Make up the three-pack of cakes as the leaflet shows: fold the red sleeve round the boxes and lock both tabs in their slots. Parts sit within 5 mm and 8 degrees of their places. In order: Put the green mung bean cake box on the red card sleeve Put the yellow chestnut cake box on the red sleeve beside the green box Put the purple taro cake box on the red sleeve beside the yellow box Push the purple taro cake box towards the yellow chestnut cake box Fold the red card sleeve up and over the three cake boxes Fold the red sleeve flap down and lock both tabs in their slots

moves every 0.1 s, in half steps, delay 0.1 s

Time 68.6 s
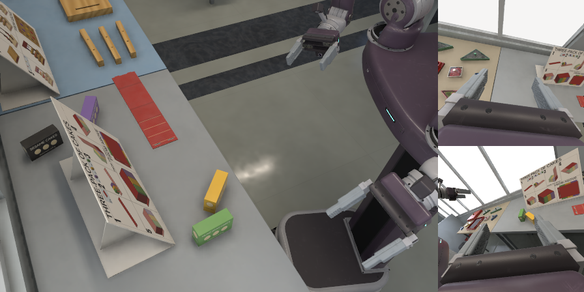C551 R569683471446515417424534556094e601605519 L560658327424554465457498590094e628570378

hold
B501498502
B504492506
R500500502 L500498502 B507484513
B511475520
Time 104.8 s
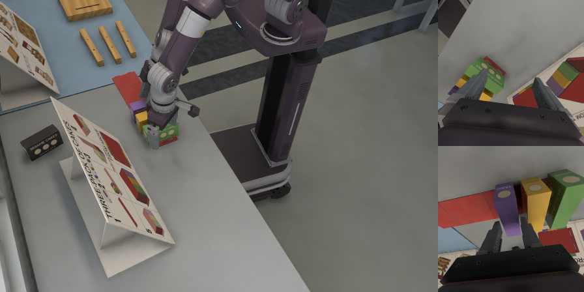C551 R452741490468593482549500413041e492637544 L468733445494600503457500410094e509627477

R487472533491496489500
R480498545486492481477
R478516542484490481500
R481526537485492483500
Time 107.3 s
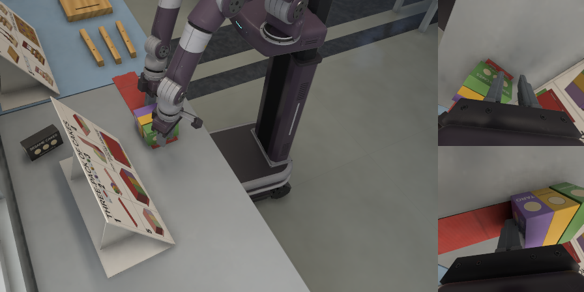C551 R454757488486593467553479418000e484648544 L468748452485598510450501413016e508636475

L503542518503504510500
L501524508
L502514504
L502508502
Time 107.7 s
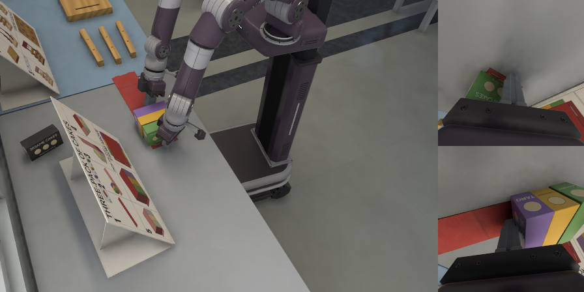C551 R454757488486593467553479418000e484648544 L469758455478597514447500415000e508644473

hold
hold
R504500496
R507500493
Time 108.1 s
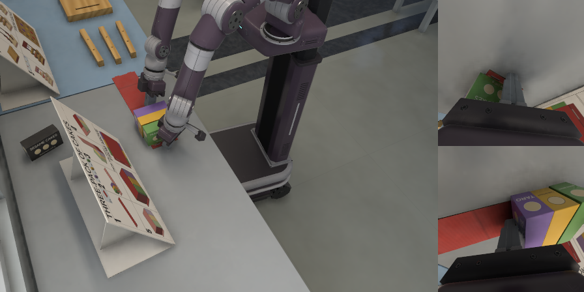C551 R454757488486593467553479418000e484648544 L469759455478597514447500415000e508644473

hold
L500498502
R502498502 L500482502
L500460502
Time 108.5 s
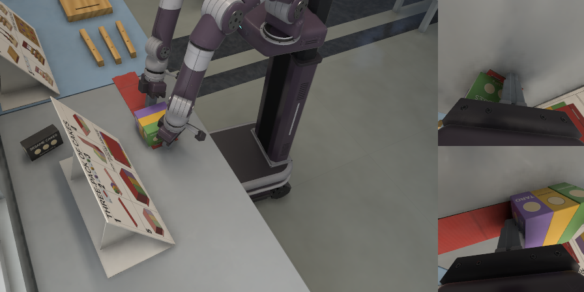C551 R454757487486593467553479418000e484649544 L469759455478597514447500415000e508644473

R502498502498500500500 L502442502
L502436502
L502458502
L502482502
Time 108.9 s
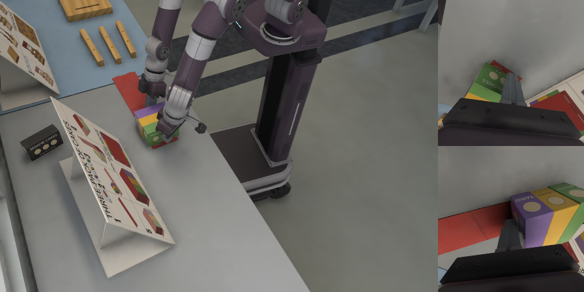C551 R454757487486593466553478418000e484648544 L469747455477597513447499415000e511635475

hold
L500498502
hold
hold
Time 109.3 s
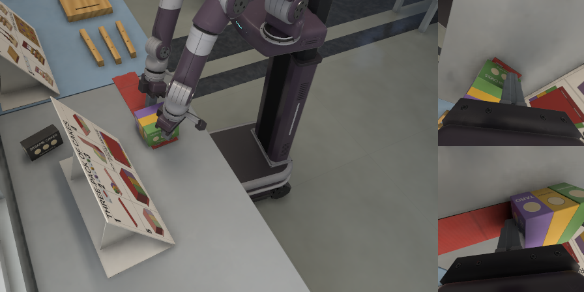C551 R454757487486593466553478418000e484648544 L469747455478597514447500415000e511634475

hold
L500496504
hold
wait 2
R490490521 L502474504500502500500
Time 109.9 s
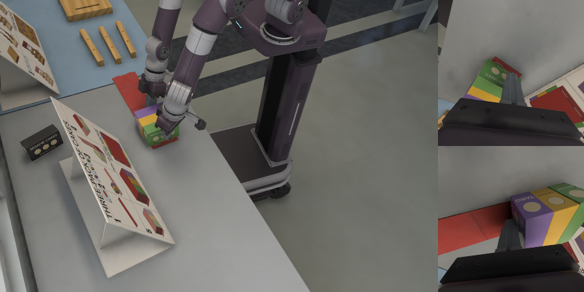C551 R454757487486593466553478418000e484648544 L469747456478597514447500415000e511634476

R476482542500500500514 L497452510500504500517
R465476563496498498507 L481450539496508498500
R455476579494498496495 L464462567494514496533
R449474584492498495500 L455474587495518494500
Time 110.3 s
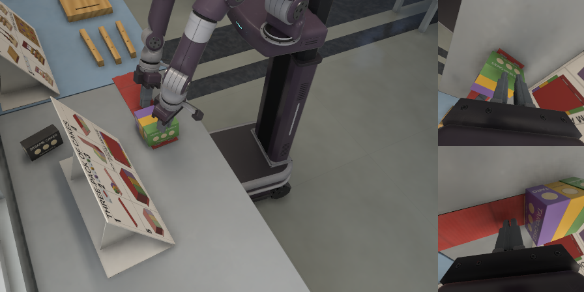C551 R449754496487593464554476419004e481644548 L466739461479597513443499418032e511628479

R451476586493496493509 L450484590497520494517
R451476584493496493500 L450488590497520494500
R451476584491496493505 L452492590494522496518
R451476584491496493500e455486562 L452498590494522496500e481502533
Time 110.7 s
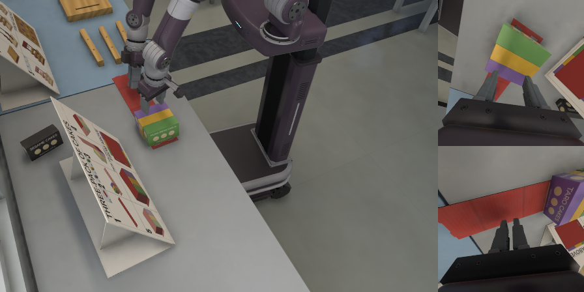C551 R436748515493590457554467423018e471639566 L454735482486598511430499428071e502625495

R451476584491496491505e473490534 L452506590494522496515e459516555
R451478582493496491500 L451520586495522494500
R451478584491496491504 L455538581495522494508
R449476582491496493500 L464560567494522496500
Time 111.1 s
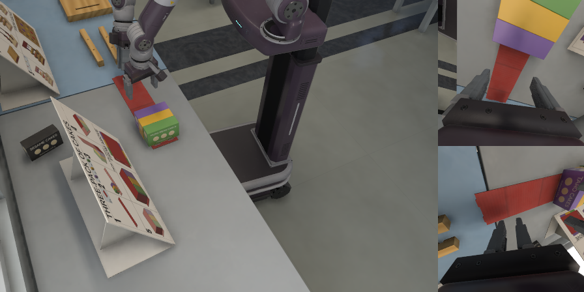C551 R426743533500587451554458427027e463637580 L444740500493599508419499441094e493631506

R451476578491496493503 L474576550496520496500
R463480565493496493500 L485576531496514498500
R472484548496496496500 L495562514498510500500
R486490527498498498500 L502534504
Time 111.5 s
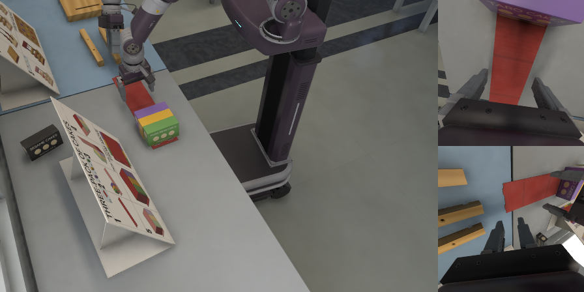C551 R417739547505584445554452431030e458638591 L440755508497600506413500451094e486644511

L504510498
hold
hold
hold
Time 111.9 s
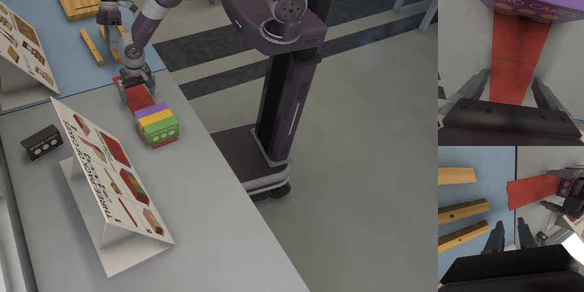C551 R416739548505583445554451431030e457638592 L440756508497600506413500451094e486645511

hold
R502498498 L502500498
R502498496 L502500496
hold
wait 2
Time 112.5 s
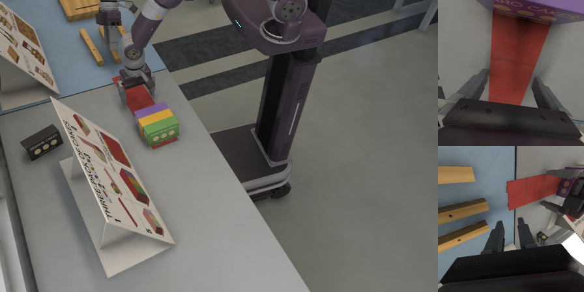C551 R416739547505583445554451431030e457638592 L440757507497600506413500451094e486646510

L504504500
L504510500
L504514500
L502516500
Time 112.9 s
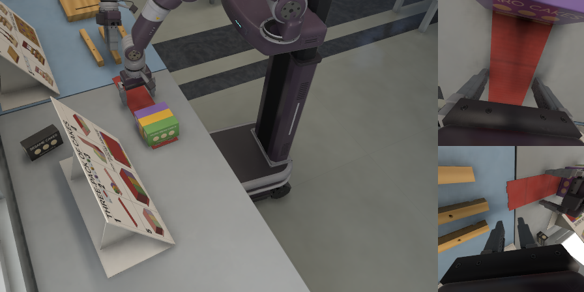C551 R416739547505583445554451431030e457638592 L440759507497600506413500451094e485647510

L502510500
hold
L502504500500498500492
hold
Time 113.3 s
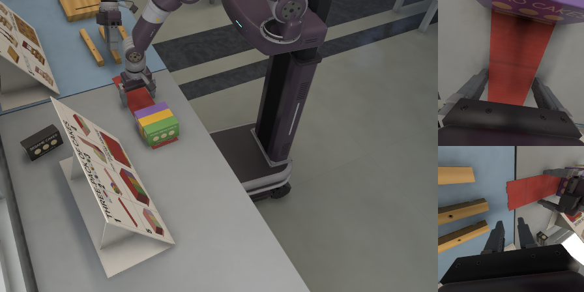C551 R416739547505583445554451431030e457638592 L440760507496600506413499450089e485648510

hold
hold
L504498500504500502500
L504490500512500505500
L504480500519500510500
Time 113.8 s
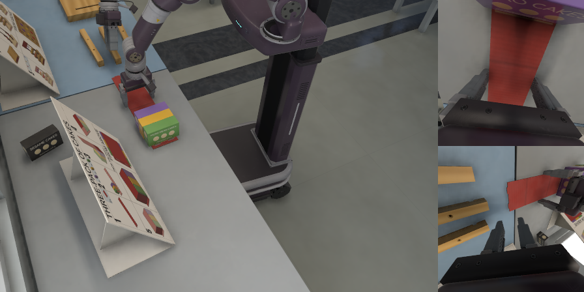C551 R416739547505583445554451431030e457638592 L440759507494599509413500451089e486647509

L504472498525500512500
L506468497529500514500
L508466495531500517500
R507502491 L509466493533498517500
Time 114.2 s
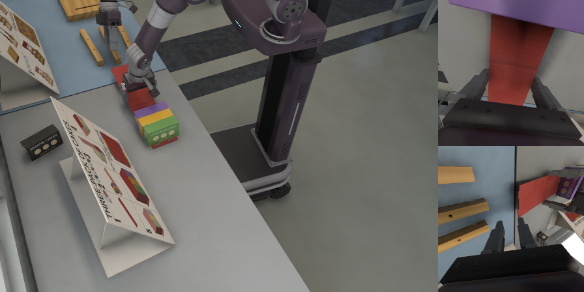C551 R416739547505583445554451431030e457638592 L441754507485595526413499451089e489644504

R516510475 L507466491531498517500
R528518454 L507470491527500514500
R537524437 L507476493521500512500
R537526437 L506484495515500507500
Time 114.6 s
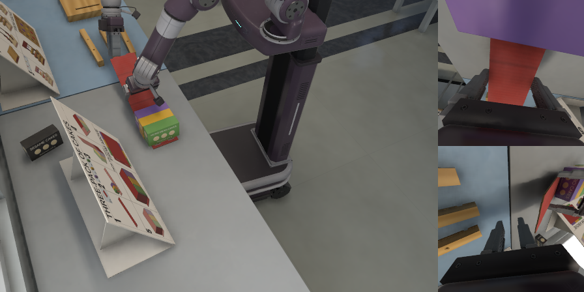C551 R421743538505584445554451431030e459640586 L442748505473585546413499451089e496643495

R532522448
R523512466 L502496500
hold
hold
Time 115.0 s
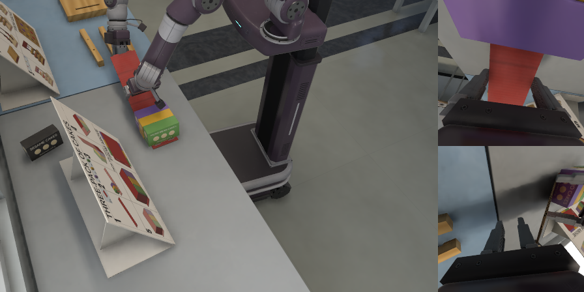C551 R425746530505584446554452431030e460642581 L442747504472583548413500451089e496644493

R502498502
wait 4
R502498502 L504496502
hold
hold
